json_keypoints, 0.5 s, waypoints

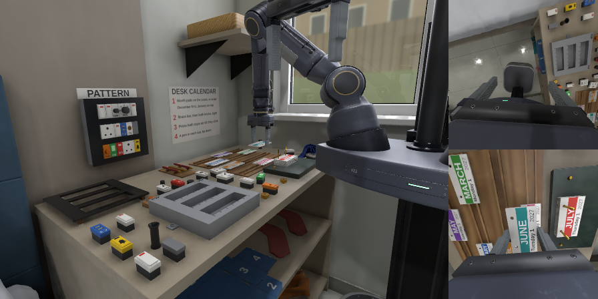R 46 -588 884, 1 -1 -100, -33 95 -1, 57. L 444 -34 1147, 0 0 -100, 0 -100 0, 110. Base. Camera 777 249 1093, -53 -82 -21, -84 54 -3
{"right": {"points": [45.6, -586.7, 1003.7, 58.9, -624.4, 884.1, 33.8, -551.6, 883.2]}, "left": {"points": [444.8, -34.7, 1266.7, 444.5, -99.3, 1146.5, 444.5, 30.7, 1146.9]}, "base": [0.0, 0.0, 0.000]}

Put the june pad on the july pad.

{"right": {"points": [6.3, -485.8, 1003.7, 18.2, -519.6, 883.5, -6.8, -451.0, 883.9]}, "left": {"points": [444.6, -34.2, 1266.8, 444.5, -99.0, 1146.7, 444.5, 31.0, 1146.9]}, "base": [-0.2, -0.3, 0.001]}
